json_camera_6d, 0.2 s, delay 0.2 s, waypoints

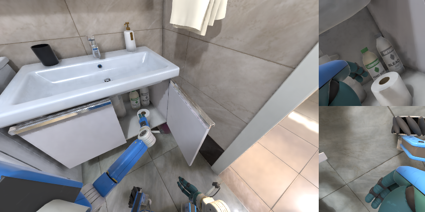R 120 420 634, -65 -39 65, 8 82 56, 29, tips 15 25 124, 21 69 125, 4 69 125. L -91 129 794, 3 31 95, 45 85 -29, 96, tips 15 25 116, 21 -119 116, 4 -119 118. Base. Head 10 43. Camera 1069, 0 -73 -68
{"right": {"position": [0.120, 0.420, 0.634], "rotation": [0.755, -0.418, 0.506, 0.078, 0.822, 0.564], "gripper": 0.029, "thumb": [0.015, 0.025, 0.124], "index": [0.021, 0.069, 0.125], "middle": [0.004, 0.069, 0.125]}, "left": {"position": [-0.091, 0.129, 0.794], "rotation": [0.895, -0.431, 0.116, 0.445, 0.847, -0.291], "gripper": 0.096, "thumb": [0.015, 0.025, 0.116], "index": [0.021, -0.119, 0.116], "middle": [0.004, -0.119, 0.118]}, "base": [0.000, 0.000, 0.000], "head": [0.174, 0.750]}

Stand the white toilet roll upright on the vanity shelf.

{"right": {"position": [0.119, 0.420, 0.634], "rotation": [0.753, -0.422, 0.505, 0.080, 0.821, 0.566], "gripper": 0.029, "thumb": [0.015, 0.024, 0.125], "index": [0.021, 0.069, 0.125], "middle": [0.004, 0.069, 0.126]}, "left": {"position": [-0.097, 0.193, 0.709], "rotation": [0.896, -0.428, 0.119, 0.444, 0.848, -0.290], "gripper": 0.096, "thumb": [0.015, 0.025, 0.115], "index": [0.022, -0.119, 0.116], "middle": [0.004, -0.119, 0.118]}, "base": [0.000, 0.000, -0.001], "head": [0.176, 0.751]}
